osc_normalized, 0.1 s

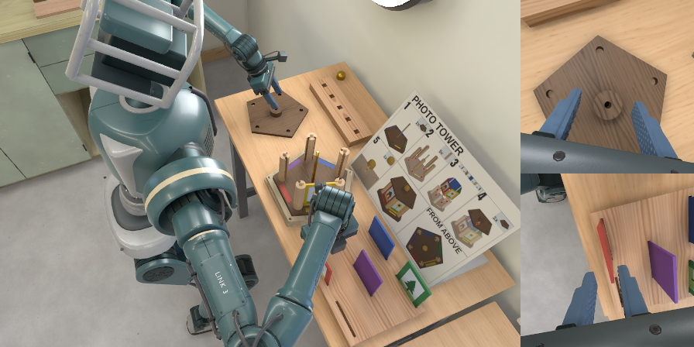R 300 -350 174, 5 0 -100, 100 1 5, 26. L 424 211 78, 39 -25 -89, -55 -84 -1, 59. Base. Camera 24 -649 1052, 20 52 -83, 93 -38 -1

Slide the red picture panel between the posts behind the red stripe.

[0.004, 0.012, -0.013, 0.015, 0.011, -0.008, 0.53, 0.000, 0.000, 0.000, 0.000, 0.000, 0.000, -0.08, 0.000, 0.000, 0.000]
